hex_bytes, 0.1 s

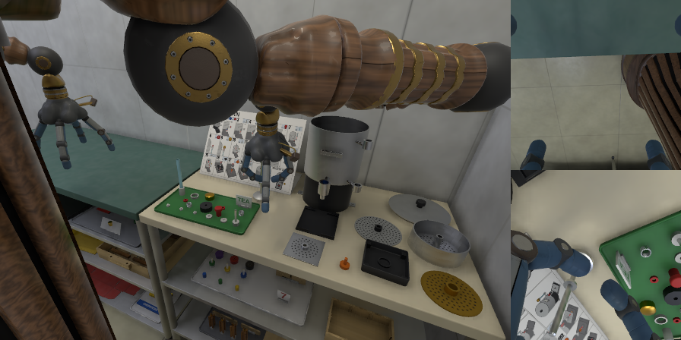R 48 415 716, 5 99 14, -100 4 8, 22, tips 0 -21 163, 146 0 157, 0 21 162, -146 0 158. L -612 359 805, 0 100 1, 94 0 34, 195, tips 0 110 179, 110 0 179, 0 -110 179, -110 0 179. Base. Camera 548, 1 46 89, 100 -2 0

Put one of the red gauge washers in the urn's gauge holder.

80291C88380083C8E2E218008008008008008008008008008008008008027FB802800800800000800800800800800800800800800800800800800800800
